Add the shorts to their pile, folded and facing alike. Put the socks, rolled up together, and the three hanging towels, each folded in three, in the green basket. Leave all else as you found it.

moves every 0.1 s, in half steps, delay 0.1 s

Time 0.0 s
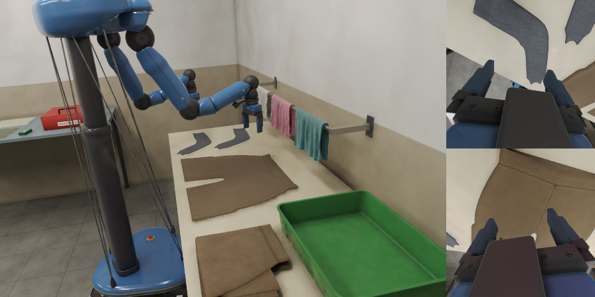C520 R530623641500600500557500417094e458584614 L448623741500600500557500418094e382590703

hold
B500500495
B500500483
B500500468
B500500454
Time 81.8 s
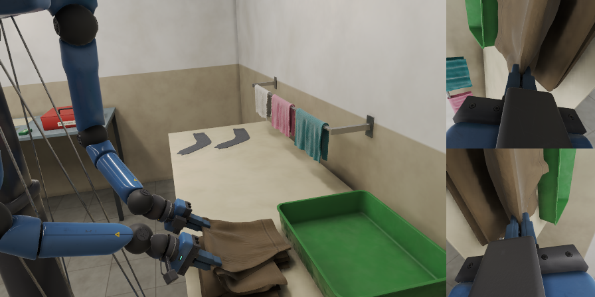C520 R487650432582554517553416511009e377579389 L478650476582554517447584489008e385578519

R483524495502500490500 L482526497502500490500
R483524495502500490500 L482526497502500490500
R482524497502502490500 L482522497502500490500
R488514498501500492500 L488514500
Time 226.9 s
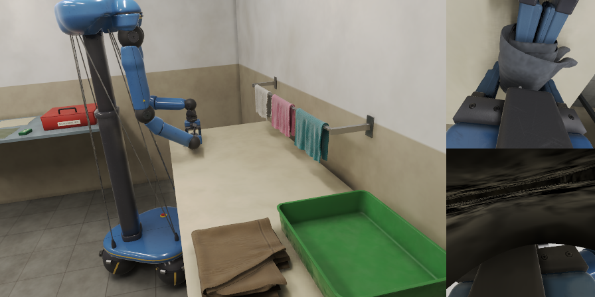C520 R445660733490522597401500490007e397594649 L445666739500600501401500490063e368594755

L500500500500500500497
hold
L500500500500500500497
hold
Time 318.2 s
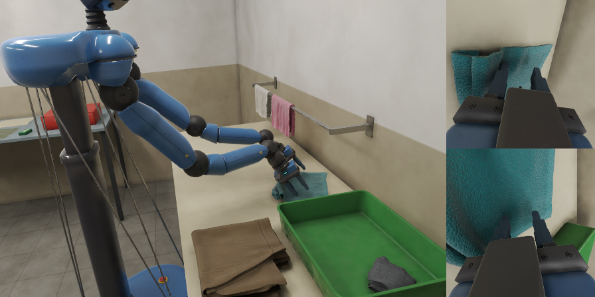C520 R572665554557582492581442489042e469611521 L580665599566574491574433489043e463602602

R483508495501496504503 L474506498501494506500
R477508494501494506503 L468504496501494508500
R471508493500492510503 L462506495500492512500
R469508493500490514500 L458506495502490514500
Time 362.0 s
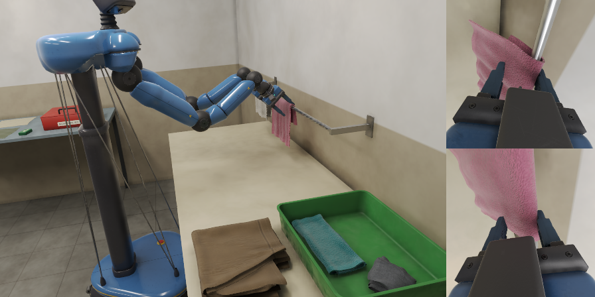C520 R575600642570570514569429513055e470595603 L566600686570570513569429513056e453594678

R494504499500500502497
L494506499500500502497
R494504499500500502497
L492506499500500502497
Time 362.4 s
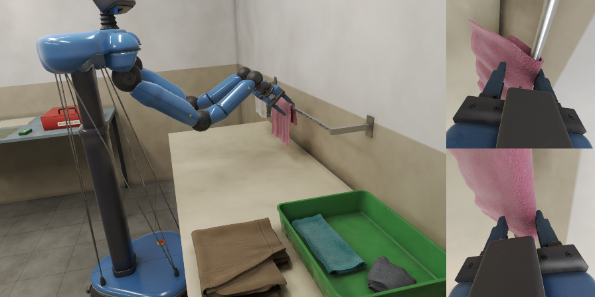C520 R575600642570570514569429513051e470595603 L567600686571570513568428513053e453594678

R492506499500500502497
hold
hold
hold
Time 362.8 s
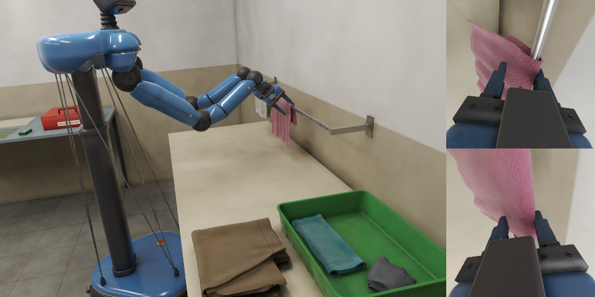C520 R576600642570570515569429513050e470595603 L567600686571569513568428513051e453595678

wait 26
R492506499499500504517 L492506499499500504515
R494504499 L494506499
L494504499
R496502499 L496504499
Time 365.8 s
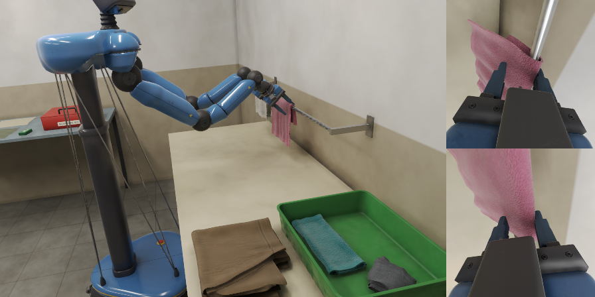C520 R575600642569571514570429513055e470595603 L567600686570570513569428513055e453594678

hold
hold
R498500500
R498502500 L498502500
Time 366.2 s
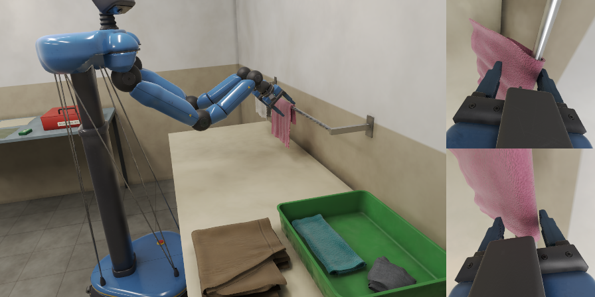C520 R575600641569571514570430513067e470595603 L566601686570570513569429513066e453594678

L496502499
L496502499
R498500500 L494502499
L492502499
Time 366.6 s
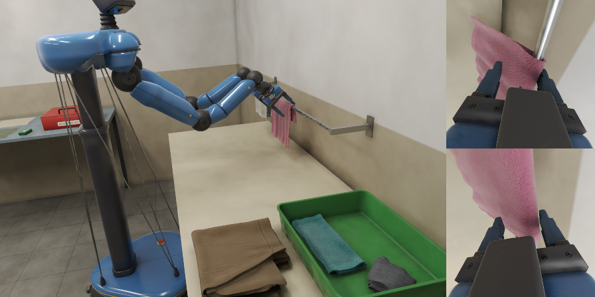C520 R575600641569571514570430513067e470595603 L565601686570570513569429513066e453595678

R496500499 L492502499
R496498499 L494500499
R496498499 L494500499
hold
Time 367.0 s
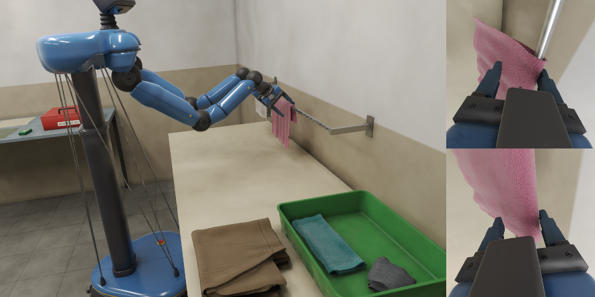C520 R574600641569571514570430513067e470595603 L565601686570570513569429513067e452596678

hold
hold
hold
R502496500500500498484
R506492501500500498470
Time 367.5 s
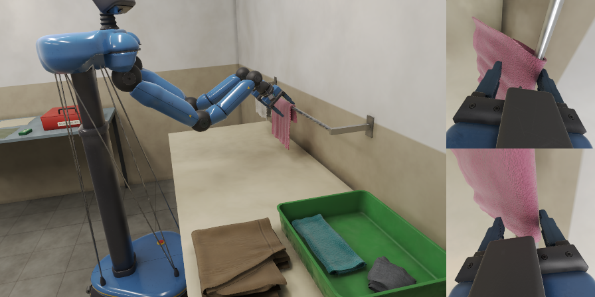C520 R574600641569571514570430513067e470595603 L565601685570570513569429513067e452596678

R508488501
R510486502500500500471
R508490501
R504496501500500502490 L496502499
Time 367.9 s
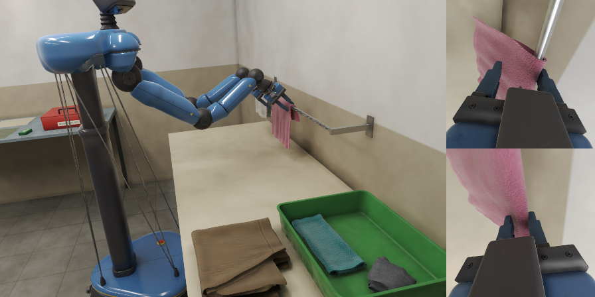C520 R577597642569571515569429513028e472593604 L565601685570570513569429513067e452596678

R502498500500500502490
R500500500500500502490
R500500500500500500490
R500500500500500500490
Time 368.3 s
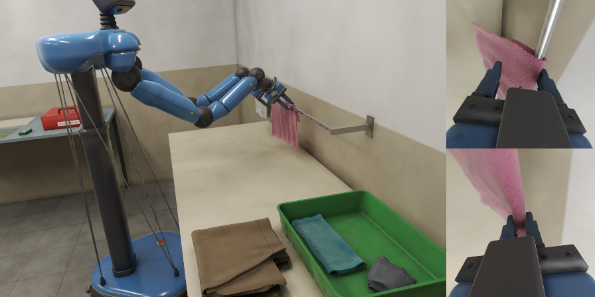C520 R577597642569571514569429513020e472592604 L564601685570570513569429513067e452596678

hold
hold
hold
hold
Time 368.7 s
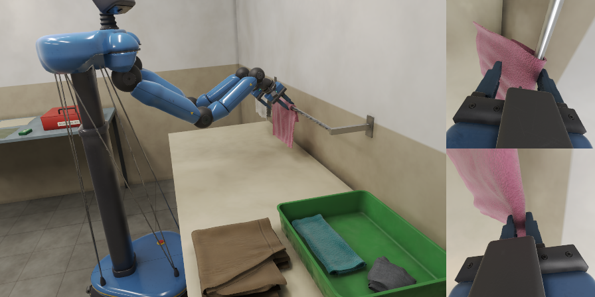C520 R577597642569571514570429514020e472592604 L564601685570570513569429513067e452596678

hold
R498498500
R496496499
R494494499
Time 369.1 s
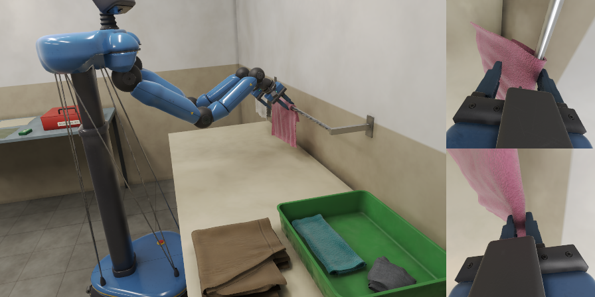C520 R577597642569571514570429514020e472592604 L565601685570570513569429513067e452596678

R490490498
R488488498
R486486498
R482482497
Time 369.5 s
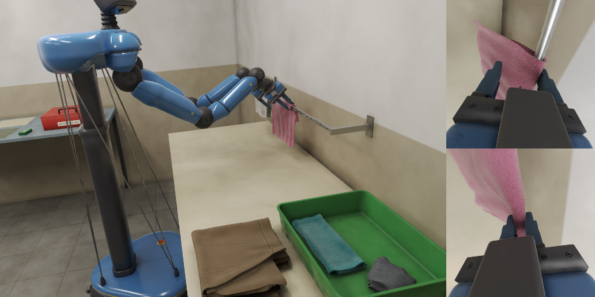C520 R577597642569571514570430514020e472592604 L565601686570570513569429513067e452596678

R480480497
R480478497
R480480497
R484484497
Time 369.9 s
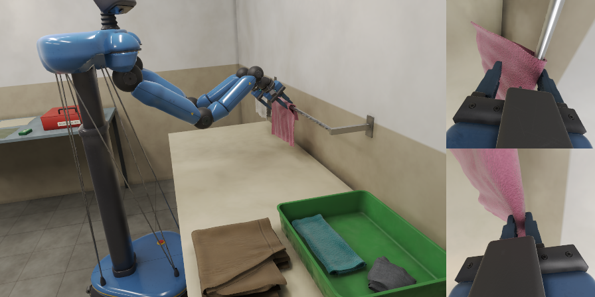C520 R574593641569571514570430513013e471593604 L564600685570570513569429513067e452596678

R496498499500500500494
R500498500500500500494
R500498502500500500494
R498498502500500500495
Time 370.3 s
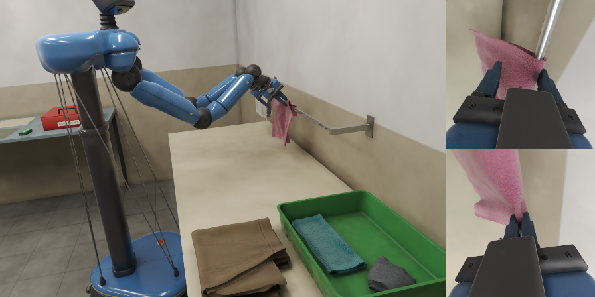C520 R573593641569571514570429513009e471593604 L565601685570570513569429513067e452596678

hold
hold
hold
hold
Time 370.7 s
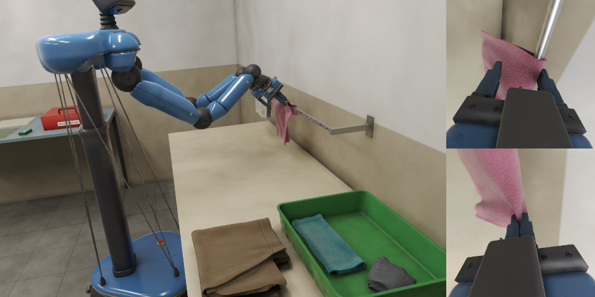C520 R573593641569571514570429513007e471593604 L564600685570570513569429513067e452596678

hold
hold
hold
hold
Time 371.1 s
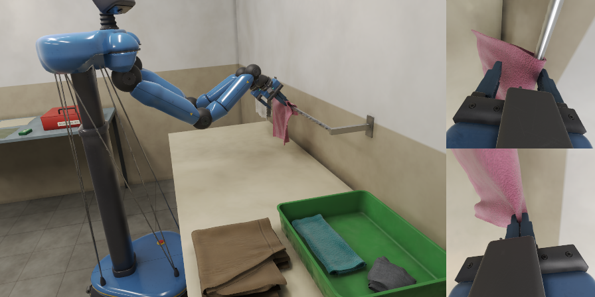C520 R573593641569571514570429513007e471593604 L564600685570570513569429513067e452596678

hold
hold
hold
L502498500500500500483
